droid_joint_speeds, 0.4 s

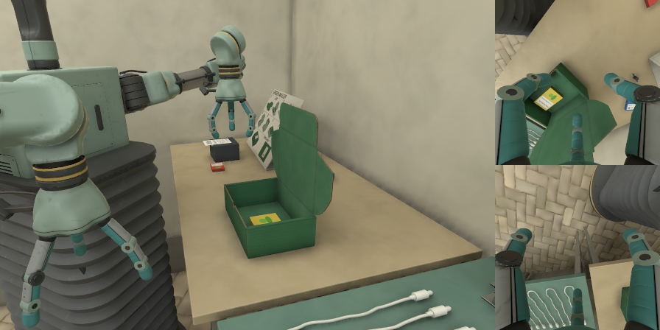R joints 109 53 -106 130 -112 99 134, 375 -234 140, 0 0 -100, 0 100 0, 142, tips 0 -82 147, 71 41 147, -71 41 147. L joints 104 70 -78 133 -117 132 137, 324 318 225, 1 0 -100, -49 87 -1, 90, tips 0 54 146, 46 -26 146, -45 -26 146. Torso joints 313. Base. Camera 756 -467 441, -41 84 -34, 90 43 -3

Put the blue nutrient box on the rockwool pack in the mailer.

[0.00, 0.00, 0.00, -0.01, 0.00, 0.00, -0.01, 0.00, 0.000, 0.000, 0.000, 0.000, 0.000, 0.000, 0.000, 0.000, 0.000, 0.31, 0.14, -0.36, -0.80, -0.64, 0.48, -0.53, 0.40, 0.000, -0.009, 0.000, -0.002, 0.002, 0.000, -0.001, 0.001, 0.000, 0.000, 0.000, 0.000, 0.000]
